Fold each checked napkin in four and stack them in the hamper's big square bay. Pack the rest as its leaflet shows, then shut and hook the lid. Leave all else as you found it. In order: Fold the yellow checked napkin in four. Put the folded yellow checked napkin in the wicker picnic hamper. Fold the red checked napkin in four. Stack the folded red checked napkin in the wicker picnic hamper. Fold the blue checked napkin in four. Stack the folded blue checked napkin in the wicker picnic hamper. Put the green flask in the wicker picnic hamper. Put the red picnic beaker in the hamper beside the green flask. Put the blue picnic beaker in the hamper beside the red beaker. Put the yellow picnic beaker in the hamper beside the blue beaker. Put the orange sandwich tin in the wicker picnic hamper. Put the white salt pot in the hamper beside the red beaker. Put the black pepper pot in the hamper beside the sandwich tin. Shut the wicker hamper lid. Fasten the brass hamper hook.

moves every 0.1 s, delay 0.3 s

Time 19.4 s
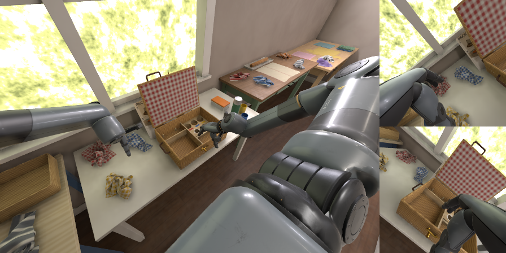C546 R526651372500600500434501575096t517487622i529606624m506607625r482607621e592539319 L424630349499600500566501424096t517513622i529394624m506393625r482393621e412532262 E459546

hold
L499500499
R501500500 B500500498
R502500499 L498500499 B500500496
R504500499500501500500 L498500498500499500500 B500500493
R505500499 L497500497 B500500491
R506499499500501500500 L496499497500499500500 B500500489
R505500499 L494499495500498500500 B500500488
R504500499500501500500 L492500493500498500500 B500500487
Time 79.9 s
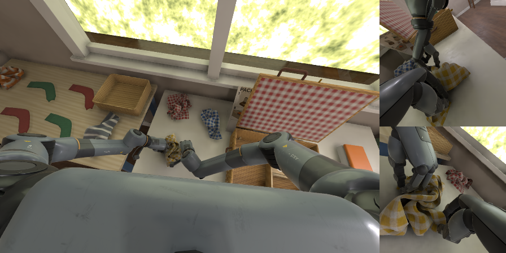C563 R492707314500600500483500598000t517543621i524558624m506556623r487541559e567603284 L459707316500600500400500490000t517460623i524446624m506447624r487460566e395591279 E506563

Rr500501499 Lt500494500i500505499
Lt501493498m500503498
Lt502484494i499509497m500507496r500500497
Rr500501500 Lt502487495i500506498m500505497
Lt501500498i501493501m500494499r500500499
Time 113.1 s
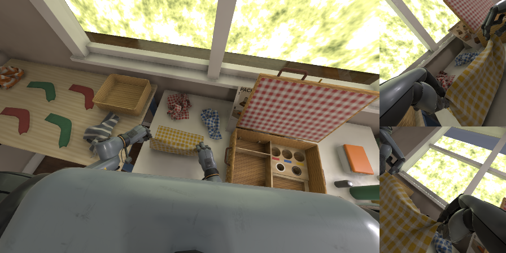C563 R512676309484569570485428568000t517543621i524557624m506555623r486543557e595611241 L445676327519595523440530426000t517461624i524448625m506456622r486457556e386590231 E506563

R502508518497502499500 L503509519
R502510518497502500500 L503510520
R503511518497502500500 L503512519
R503512518496502499500 L503512519
R503512517496502499500 L502513517
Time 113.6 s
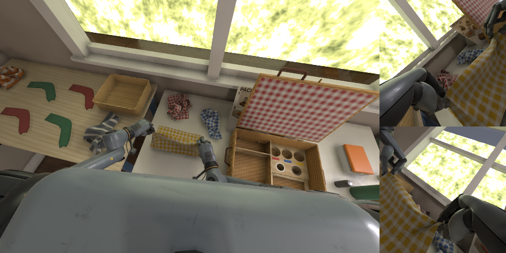C563 R513680318486572568485431571000t517543621i524557624m506555623r486543557e593611245 L447680337519595523440530426000t517461624i524448625m506456622r486457556e388594242 E506563

R503513515497501499500 L502513516
R502513514497501500500 L502514515
R502513513497502500500 L502514515
R502514512497502499500 L502515514500500501500
R502515512496502499500 L502515513
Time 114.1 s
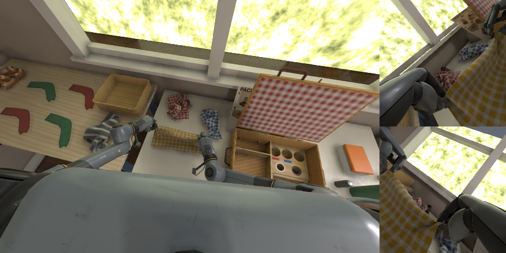C563 R514687327489577563487436575000t517543621i524557624m506555623r486543557e588613249 L448687347519595523440530426000t517461624i524448625m506456622r486457556e393600251 E506563

R503516512496502499500 L503516512
R504517511497502499500 L503517512
R504518510497501500500 L503518512
R502501501500500500500 L501494497
hold
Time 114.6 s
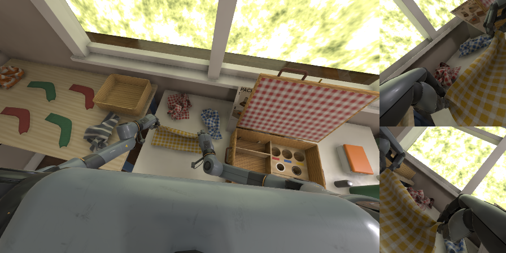C563 R515695333492580559489440580000t517543621i524557624m506555623r486543557e583615254 L450696355519595523440530426000t517461624i524448625m506456622r486457556e401605260 E506563

R502500499
hold
hold
hold
hold
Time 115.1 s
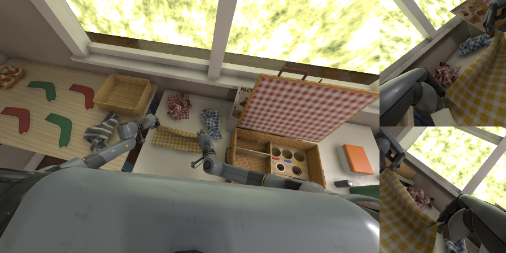C563 R515695334492580559489440579000t517543621i524557624m506555623r486543557e582615254 L450696354518596523440530426000t517461624i524448625m506456622r486457556e401606260 E506563

hold
R501499500495504500500
R501498500491508500500 L501500501
R498495502490509500500
R497497501490510500500 L499500501
R498498501490510500500 L499501502
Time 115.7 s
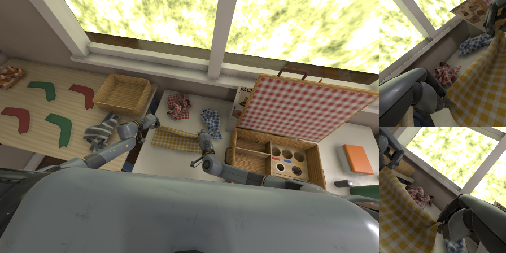C563 R515695333494583555492444583000t517543621i524557624m506555623r486543557e582615252 L449696354518596523440529426000t517461624i524448625m506456622r486457556e401605259 E506563

R499499502490509499500 L500502502
R500502503492507500500 L501503503
R501505504495505500500 L501505504
R502509504496505500500 L501509505
R501513506496505500500 L501513505
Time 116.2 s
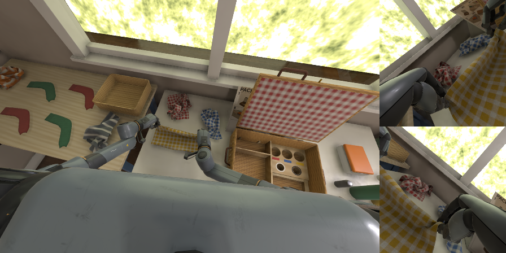C563 R515694334503592539507461592000t517543621i524557624m506555623r486543557e577618247 L450696355518596523440529426000t517461624i524448625m506456622r486457556e402606260 E506563

R501516507496504500500 L500515506
R501516507496504501500 L501515507
R501511504 L501509504
hold
L499500499
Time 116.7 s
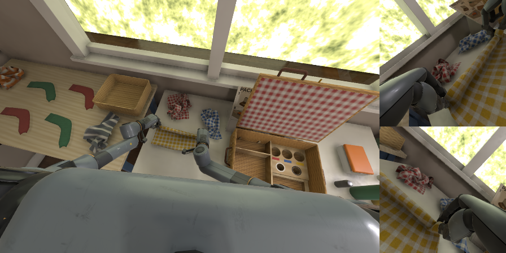C563 R516701337505595531515469594000t517543621i524557624m506555623r486543557e570619249 L450702358519596523440529426000t517461624i524448625m506456622r486457556e407609264 E506563

hold
hold
R500502498 L500503497
R500505495 L499504494
R500506494 L499504493
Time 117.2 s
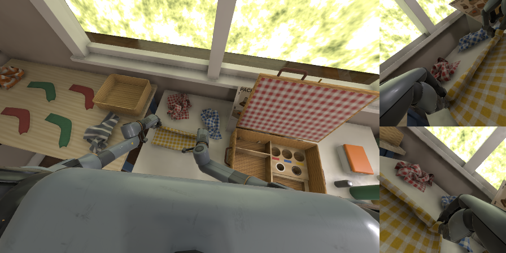C563 R516703337505595529517470594000t517543621i524557624m506555623r486543557e568620250 L450704359518596523440530426000t517461624i524448625m506456622r486457556e409610266 E506563

R499505494 L499503493
hold
R500501499
hold
hold
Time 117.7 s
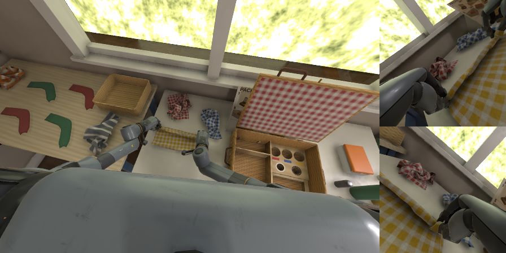C563 R516705335505595529517470594000t517543621i524557624m506555623r486543557e567620249 L449705356518596523440529426000t517461624i524448625m506457622r486457556e409610263 E506563

L500500499m500505497
Rt501505498i500496498m500499499r500499502 Lt502485494i499508497m500499499r500501503
Rt500492501i500505500m500507501r500498506 Lt501500498i500496499m500487502r500501505
Rt499483503i501510501m500512502 Lt500510499i501489500m500481502r500503507
Rt499482503i501511501m500512502r500499506 Lt500512500i501490499m500481502r500502507
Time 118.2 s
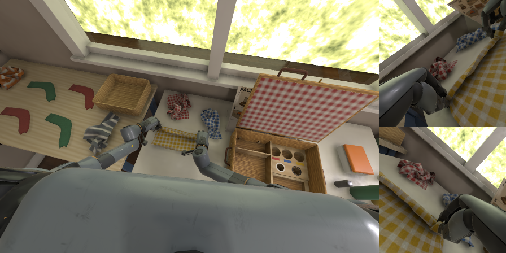C563 R516705335505595529517470594000t517543621i524557624m506555623r486543557e567620249 L449706356518596523440529426000t517461624i524448625m506456622r486457556e409610263 E506563

Rr500499505 Lt500511501i501489500m500487501r500500506
Rt500495500i500502500m500503500 Li501494500m500495501r500500503
Rt500497500 Lt500501500i500497500m500499500
Rt500497500
hold
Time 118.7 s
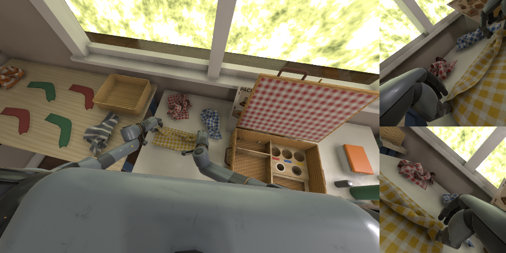C563 R516705335505595529517470594025t517527624i525568625m506568625r487540565e568620249 L449706356518596523440529426020t517472624i525436625m506434624r487460566e409610263 E506563

R501500499t500497500
R509499498 L497498501
R517499497 L493496502
R522497496t500498501 L490494502
R524496496t500495501i500504500m500503500e521495494 L490492502t500503500i500497500m500497500
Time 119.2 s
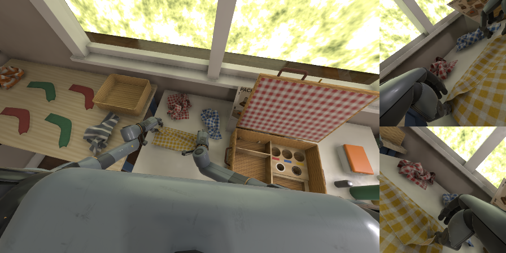C563 R516705335505595529517470594026t517526623i525568625m506568625r487540566e568620249 L449706356518596523440529426020t517472624i525434625m506435624r487460566e410610263 E506563

R518493497t500492500i501509500m500509500e519495495 L491490501t500509500i501492500m500491500
R511489498t500490500i501512500m500512500 L492489500t500514500i501487500m500486500
R507484497 L493486500t500513500i501488500m500488500
R506479496 L494483499
R504474495i500502500 L495480498m500497500
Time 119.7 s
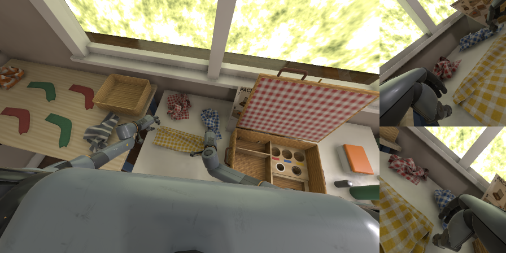C563 R526703333505595529517470594039t517518624i526574625m506574625r487540566e577618246 L444701357518596523440529426031t517477624i526429625m506429624r487460566e405608263 E506563

R504469495 L495478498
R502465495e515494491 L495476498
R501465496 L496476498
R500478497 L498485498
R500493499 L500495499
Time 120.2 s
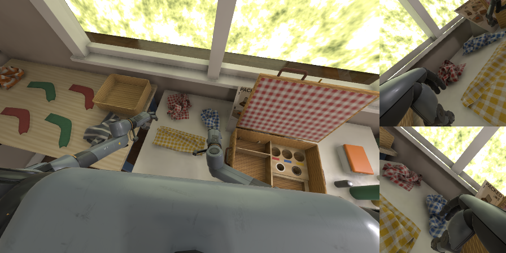C563 R530688330505595529517470594052t517512624i527581625m506581625r487540566e585616240 L441691356518596523440529426051t517488624i527419625m506419624r487460566e397602261 E506563

hold
hold
hold
hold
R489507496496495500500t500506500i499494500m500494500 L505505500497500502500t500493500i499505500m500505500
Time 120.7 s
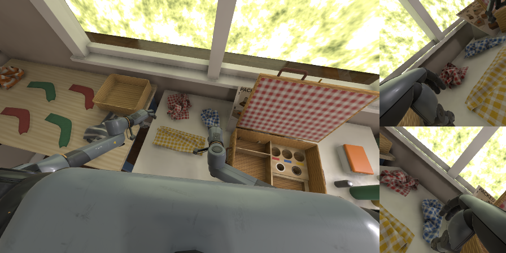C563 R530680329505595529517470594052t517512624i527581625m506581625r487540566e589614237 L440685355518596523440529426052t517488624i527419625m506419624r487460566e392597259 E506563

R479514492493491500500i499490500m500490500 L509510500495500504500t500488500i499511500m500511500
R476516491492490500500i500495500m500495500 L510512500494500505500t500496500i500501500m500501500
R477516492492490500500t500504500i500495500m500495500 L510512500494500505500t501491498i500504499m500503499r500499499
R480514493492490500500t500504500 L509511500494500505500t500498500i500504500m500504500r500500501
R482514493492490500500t500504500e497500513 L509511499493500505500t500497500i500504500m500504500r500500501
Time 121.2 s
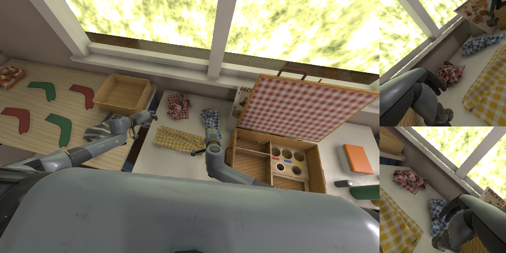C563 R524685327503597523508477597041t517517624i526574625m506574625r487540566e587615239 L443688355515597518439523424037t517480624i526426625m506426624r487460566e392597263 E506563

R484514494492489500500t500503499i500497499m500498499 L508511500493500505500t499499501i500504501m500504501
R487513496492489500500t500502500i500499500m500499500 L506511500494500505500t500496500i500502500m500502500r500500499
R491513497492490500500t500501500 L505511500494500505500t501488497i500506498m500506498r500500497
R494512498493491500500i500501500 L504510500494500504500t500501500i500501500m500501500r500499500
R497512498495494500500 L502509500497500503500t500503501r500500501
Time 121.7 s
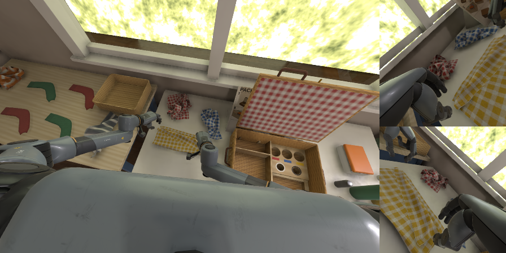C563 R513693323500600509489491599032t517522624i526570624m506570624r487540566e585615245 L447695355505600506438508422030t517476624i526430625m506429625r487460567e394593275 E506563

R499512499 L502509499499500501500
R499511498 L502509499i500499500
R499510498m500501500 L501509499
R499510499 L501509499
R500510500 L502509500
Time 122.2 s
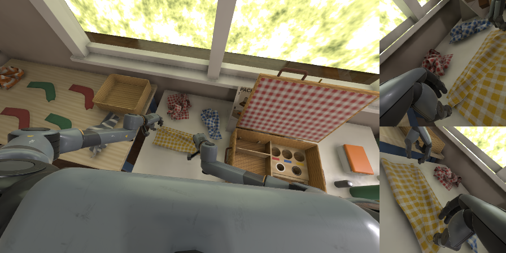C563 R511700321500600500478500597032t517522624i526571624m506570625r487540566e583615250 L449701355500600500437500422027t517475624i525431625m506431625r487460567e397591283 E506563

R500510500 L501509500
R500509500 L500508499
R500505500 L500505499
hold
R500500500
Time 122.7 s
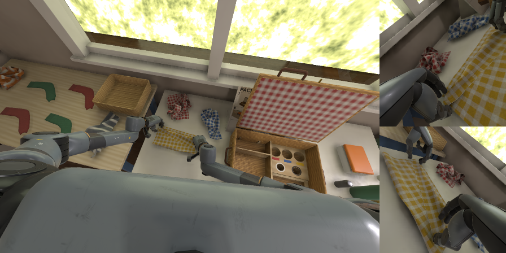C563 R510706321500600500478500598032t517522624i526571624m506571625r487540566e580616249 L449706354500600500437500422027t517475624i526431625m506431625r487460567e401595282 E506563

hold
Rt500503500i500498500m500497500 Lt500498500i500503500m500503500
Rt500505499i500499500m500498499 Lt500495499i500502500m500502500
Rt501512497i500495499m500494498r500500498 Lt500498500m500502500
Rt502519495i499491498m500492497r500500497 Li500501500
Rm500492498 Lt500498500i500503500m500503500
Rt501511497i500494499m500494499r500500497 Lt500496499m500502499
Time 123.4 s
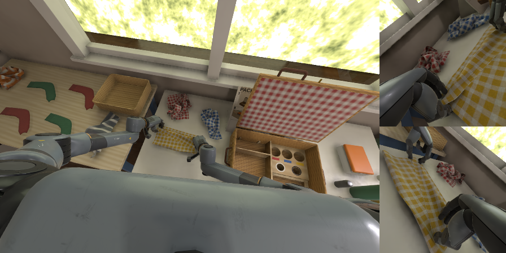C563 R510706321500600500478500598027t517526623i526569624m506569624r487540566e579617249 L449706354500600500437500422023t517472624i525433625m506433625r487460567e402596282 E506563

Rt500506498i500496499m500496499r500500497 Lt501488497i500505499m500506498r500500498
Rt498488504i500505502m500504502r500500503 Lt501482495i499508498m500508497r500500497
Rt499492504i500503502m500502502r500500503 Lt501484495i499508497m500508497
Rt499489504i500504502m500503503r500500504 Lt501489496i499506498m500506498r500500497
Rt500497501m500501501 Li500505499m500504499r500500497
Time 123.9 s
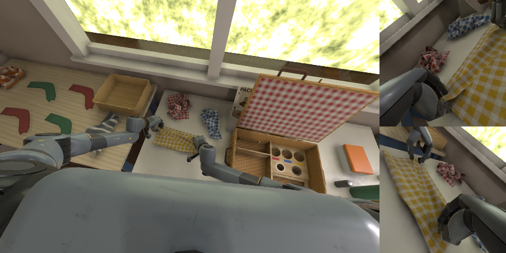C563 R510706321500600500478500598000t519545618i525559622m506559621r487540562e579617249 L449706354500600500437500422011t518465622i525437624m506438623r487460566e402596282 E506563

Rt500507499i500496499m500497499r500500499 Lr500500497
Rt500500501i500499500m500499500r500500501 Lm500504499r500500497
Rt500502500i500498500m500498500r500501500 Lt501495499m500503500r500500497
Rt500505498i500497499m500497499r500501498 Lt501493498i500506498m500504499
Rt500499500i500499500m500499500r500500501 Lt501491497i499507498m500505498r500499498
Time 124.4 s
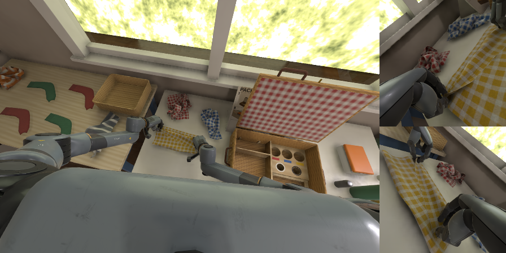C563 R510706321500600500478500598008t517537622i525562624m506561624r487540565e579617249 L449706354500600500437500422000t518457620i525441624m506443622r487460561e402597282 E506563

Rt500499500 Lt501490497i499508498m500506498
Rt500504499i500498500m500498500r500499500 Lr500499499
Rt501513496i499493498m500494498r500500497 Lr500499499
Rt502515494i499492497m500493497 Lr500499499
Rt500493502i500502501m500502501r500500502 Lt500493497i499507497m500505498r500499499
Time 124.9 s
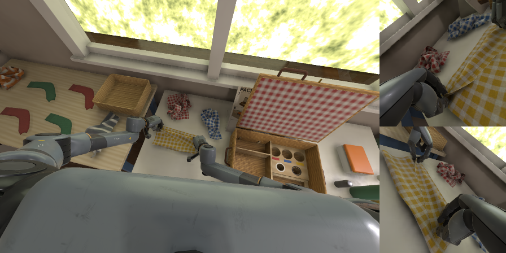C563 R510706321500600500478500598007t517537622i525561624m506560624r487540567e579617249 L449706354500600500437500422000t518458621i525441624m506444623r487459558e402597282 E506563

Rt500497502i500500501m500501501r500500501 Lt500495498i500506498m500504498
Rt499492503i500502501m500502502r500500503 Lt500493498i499507498
Rt499499502i500497500m500497501r500500501 Lt501489496i499509497m500506497
Rt499500501i500496500 Lt501488495
Rt500503500m500496500 Lt501487495m500507497
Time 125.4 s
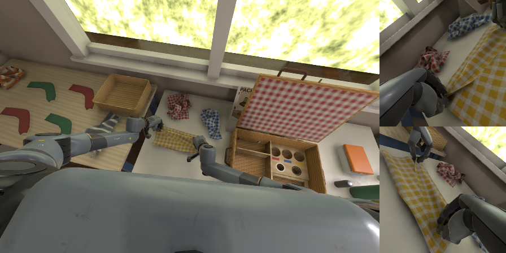C563 R510706321500600500478500598000t518541622i524558624m506557623r487540566e579617249 L449706354500600500437500422000t518458621i525441624m506444623r486458556e402596282 E506563

Rt500504500i500496500m500495500
Ri500496500
Rt500504500i500495500m500495500 Li499510497
Rt500505500i500495499
Rt501504499i500497499m500498499
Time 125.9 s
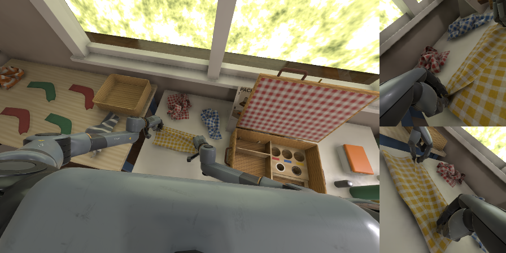C563 R510706321500600500478500598000t517541624i524554625m506552625r487540567e579617249 L449706354500600500437500422000t518458621i525442624m506444623r486458556e402596282 E506563

Rt502513496i499493498m500494497r500500498 Lm500507497
Rt503521492i499489496m500490495r500500497
Rt503523491i499487495m500489494
Rt503522491r500500497 Lt501486495m500507497
Rr500500497
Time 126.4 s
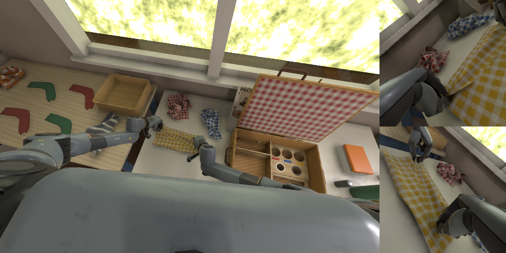C563 R510706321500600500478500598000t517542624i524552625m506549625r487540566e579617249 L449706354500600500437500422000t518458622i524442625m506444624r486458556e402596282 E506563

Rr500500497 Li499510496
Rr500500497 Lm500508496
Rr500500497 Li499511496
hold
Rr500501498
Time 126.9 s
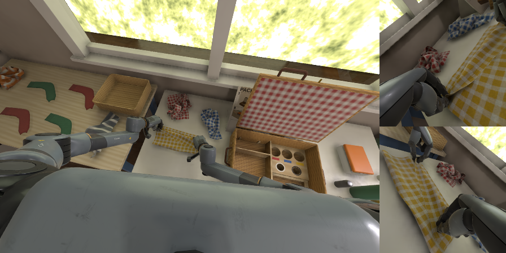C563 R510706321500600500478500598000t516543624i524552625m506548625r487540561e579617249 L449706354500600500437500422000t518458622i525442625m506444624r486458556e402596282 E506563

hold
Rr500501499
Rr500501499
Rr500501499
Rr500501499
hold
Rr500501500
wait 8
